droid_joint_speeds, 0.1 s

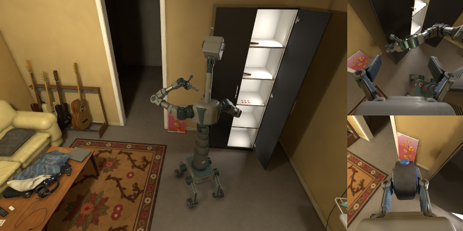R joints 24 49 -37 136 10 -71 -128, 498 -205 460, 85 13 -52, 14 -99 0, 31. L joints 91 32 -37 135 -85 77 31, 302 -17 795, 24 -82 -52, -97 -25 -4, 96. Torso joints 323. Base. Camera -1293 762 1660, 78 -27 -57, -32 -95 0

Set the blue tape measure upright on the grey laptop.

[-0.01, 0.01, 0.00, 0.02, -0.01, -0.01, 0.01, 1.00, 0.01, 0.00, 0.01, 0.02, 0.00, 0.00, 0.02, 0.00, 0.000, 0.132, 0.147, 0.21]
